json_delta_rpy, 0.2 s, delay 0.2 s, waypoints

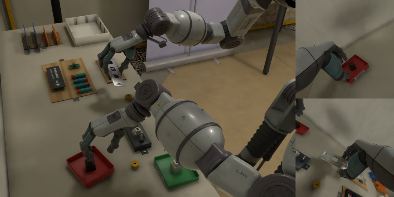R 567 -366 144, 34 -10 -93, 93 13 33, 45, tips 22 25 153, 34 91 154, 9 91 154. L 681 20 95, 22 -5 -97, -97 -12 -22, 45, tips 22 -25 153, 34 -90 154, 9 -91 154. Camera 738 777 858, -21 -77 -60, -97 26 1

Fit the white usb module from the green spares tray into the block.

{"right": {"position": {"x": -0.3, "y": 0.8, "z": 1.2}, "rotation": {"roll": -0.2, "pitch": 0.5, "yaw": -0.2}, "grip": 0.26, "thumb": {"thumb_x": 0.9, "thumb_y": 12.8, "thumb_z": -2.1}, "index": {"index_x": -0.8, "index_y": -6.4, "index_z": -1.2}, "middle": {"middle_x": -0.2, "middle_y": -6.2, "middle_z": -1.6}}, "left": {"position": {"x": -100.3, "y": 29.8, "z": 9.7}, "rotation": {"roll": -3.5, "pitch": -10.6, "yaw": -0.2}, "thumb": {"thumb_x": 0.1, "thumb_y": 0.4, "thumb_z": 0.0}, "index": {"index_x": -0.1, "index_y": 0.3, "index_z": -0.1}, "middle": {"middle_x": 0.0, "middle_y": 0.3, "middle_z": -0.1}}}
